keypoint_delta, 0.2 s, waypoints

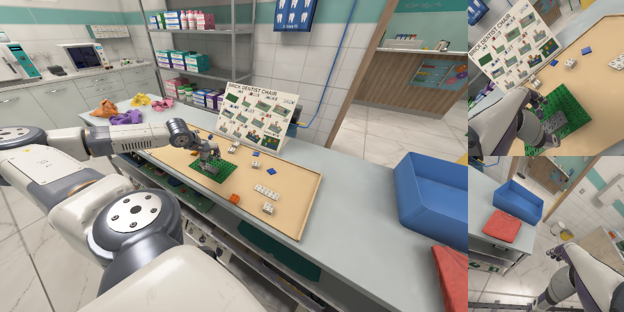R 537 211 -280, 0 100 0, 78 0 62, 96, tips 15 -12 123, 21 106 124, 4 106 125, -13 107 122, -28 104 102. L -97 453 510, 2 100 0, -59 1 -80, 52, tips 15 -5 126, 21 -90 127, 5 -55 110, -10 -41 66, -22 -39 59. Base. Head 52 39. Camera 519, 0 63 78, 100 0 0

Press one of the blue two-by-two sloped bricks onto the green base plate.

R500500500 L500500500489500485511500515t500517497i495484496m501512469r500501501l501501500 B500500500
